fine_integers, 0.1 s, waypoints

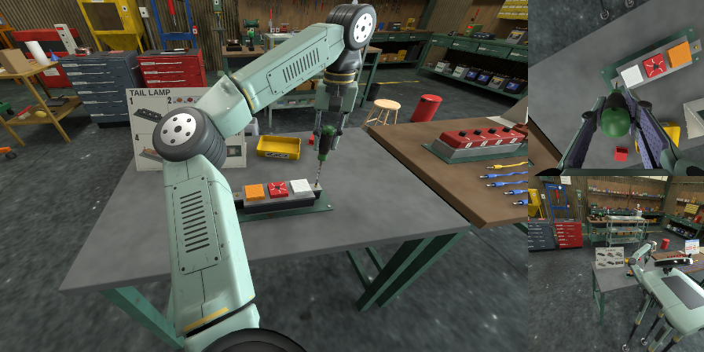R 690 -226 219, -1 -2 -100, 38 92 -2, 31. Base. Head -7 40. Camera 240 -9 496, 76 -9 -64, -11 -99 0
68974,-22586,21862,-6093,-30788,278,3084,0,0,0,-1146,6997

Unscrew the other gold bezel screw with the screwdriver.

69040,-22587,21565,-1370,-31373,295,2772,-5,30,-1,-1142,6998
